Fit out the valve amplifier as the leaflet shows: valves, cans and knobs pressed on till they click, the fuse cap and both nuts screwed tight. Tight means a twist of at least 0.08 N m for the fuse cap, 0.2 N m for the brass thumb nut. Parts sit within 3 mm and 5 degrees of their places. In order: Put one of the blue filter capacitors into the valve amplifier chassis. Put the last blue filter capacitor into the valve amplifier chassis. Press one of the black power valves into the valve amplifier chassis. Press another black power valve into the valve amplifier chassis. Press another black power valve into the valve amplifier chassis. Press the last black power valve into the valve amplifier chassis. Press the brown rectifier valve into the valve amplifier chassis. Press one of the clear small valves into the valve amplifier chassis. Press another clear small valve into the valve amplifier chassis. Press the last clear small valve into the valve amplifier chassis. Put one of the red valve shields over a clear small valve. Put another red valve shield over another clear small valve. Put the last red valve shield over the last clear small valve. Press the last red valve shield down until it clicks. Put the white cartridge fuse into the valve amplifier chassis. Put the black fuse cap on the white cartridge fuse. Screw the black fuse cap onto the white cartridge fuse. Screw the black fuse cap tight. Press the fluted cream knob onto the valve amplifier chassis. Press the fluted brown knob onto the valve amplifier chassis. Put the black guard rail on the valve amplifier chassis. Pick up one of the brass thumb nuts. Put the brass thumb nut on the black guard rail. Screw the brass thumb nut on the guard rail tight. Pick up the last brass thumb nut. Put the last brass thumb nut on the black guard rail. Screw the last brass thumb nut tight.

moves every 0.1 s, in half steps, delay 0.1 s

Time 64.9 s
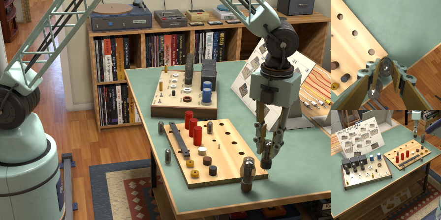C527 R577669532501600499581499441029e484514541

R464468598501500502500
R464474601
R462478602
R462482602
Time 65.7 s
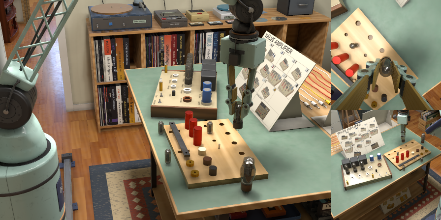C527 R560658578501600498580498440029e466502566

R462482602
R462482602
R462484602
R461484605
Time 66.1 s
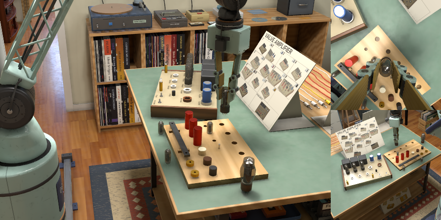C527 R552654600501600498580498440029e459499575

R461482605
R462482602
R462482602
R463482604504502502500
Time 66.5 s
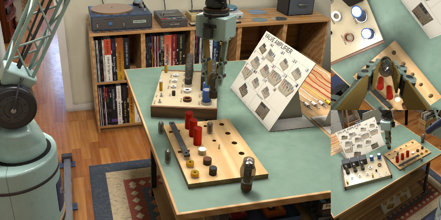C527 R543650622501600498580498440029e454498584

R463484604
R462486602
R462488602
R463494604
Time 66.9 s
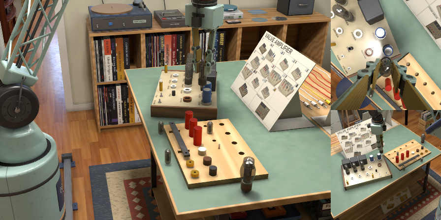C527 R535647644501600498579498439029e449498594

R461502605
R464518601
R466532594504500502500
R475552571
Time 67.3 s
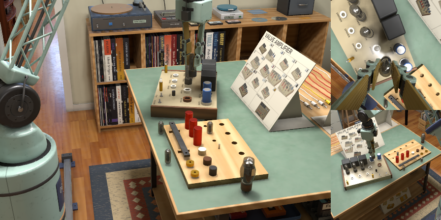C527 R527650665501600498579498439029e449502605

R484558544
R494550521
R499534506
hold
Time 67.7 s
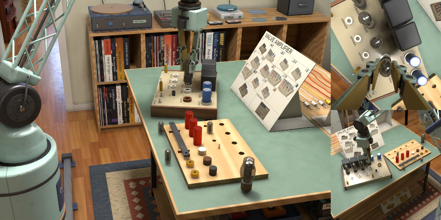C527 R525660671500600499579500439029e452506611

R500506500
R500500500
hold
hold
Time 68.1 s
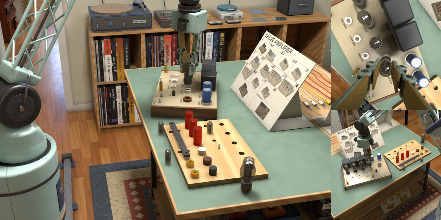C527 R525660671500600500579500439029e452506611

R500510500
R500520500
R501524502
R500520500
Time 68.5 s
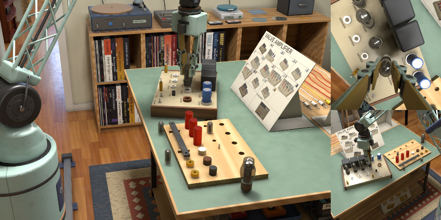C527 R525663671500600500579500439029e453506612

R500518500
R500518500
R500516500
R500516500
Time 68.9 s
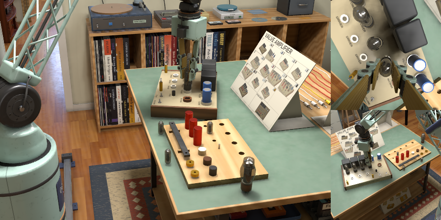C527 R525667671500600500579500439029e455508613

R500522500
R500528500
hold
hold
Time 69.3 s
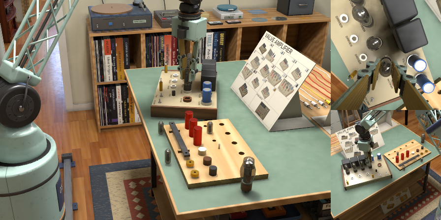C527 R525668671500600500579500439029e455508613

R500512500
R501498502
R500496500
hold
hold
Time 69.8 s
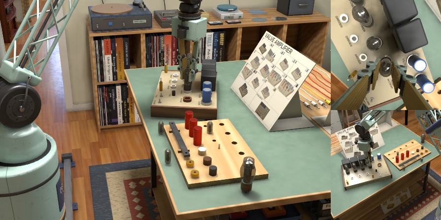C527 R525668671500600500579500439029e455508613

R501496502500500500510
hold
hold
hold
hold
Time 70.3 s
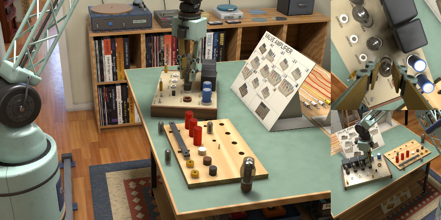C527 R525667672500600500579500439039e455508613

hold
R499494498
R499484498
R500464500
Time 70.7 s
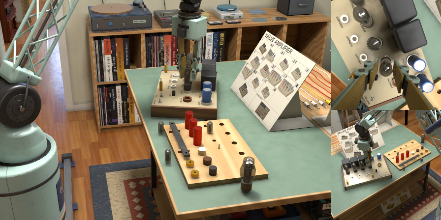C527 R525666671500600500579500439039e454507612

R500442500
R499428498
R499428496
R507440478
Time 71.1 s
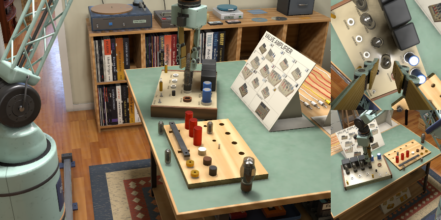C527 R525652671500600501579500439039e449502608

R512456449
R520472422
R524486405
R525496397
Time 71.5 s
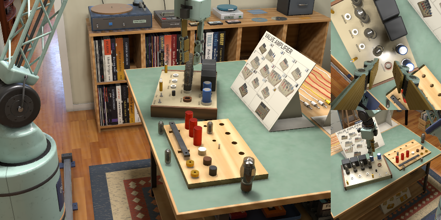C527 R528645659500600501579500439039e447499601

R524500395
R525504392
R526508394
R527508396
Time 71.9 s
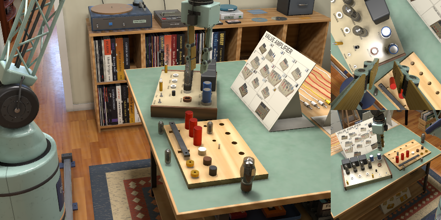C527 R534645633500600502579502439039e447495586

R524510395494502499500
R524510395
R524510395
R526510394
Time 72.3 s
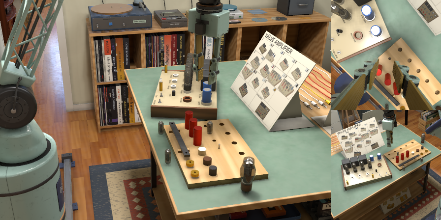C527 R539647611500600502579501439039e449494577

R527510396
R526510394497502499519
R526510394
R526510394
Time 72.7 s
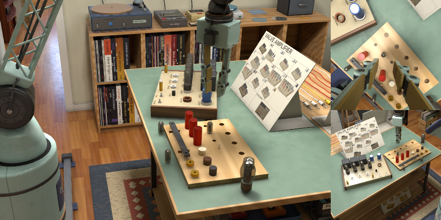C527 R545649588499600502578502438053e452495567

R526510394494500499500
R526510394
R525510397
R525510397
